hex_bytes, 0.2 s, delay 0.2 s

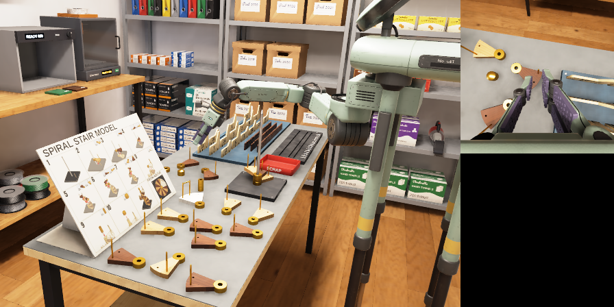R -110 501 1537, -49 87 10, 21 0 98, 18. Base. Camera 604, 1 34 94, 100 -4 0

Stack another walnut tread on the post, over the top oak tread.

8058078037FA7FB815D98800800800
